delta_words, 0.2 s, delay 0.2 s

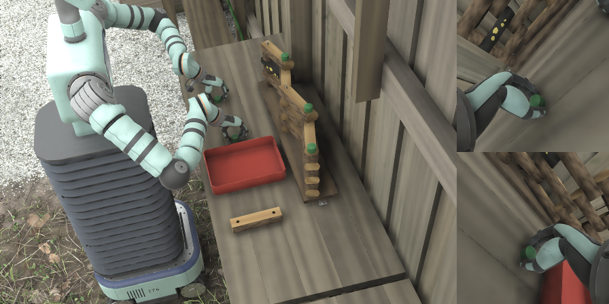R -127 1357 1387, 0 100 0, 98 0 20, 27, tips 13 18 105, 20 58 106, 5 58 106. L -190 1356 1596, 0 100 0, -98 0 -20, 27, tips 13 -18 105, 20 -57 105, 5 -58 106. Base. Camera 1372, -8 72 69, 99 11 0

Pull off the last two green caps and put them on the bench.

R right 1 up 30 near 1 open 21t500490500i500512500m500511500 L right 1 up 28 open 21t500510499i500488500m500489500 B500500500
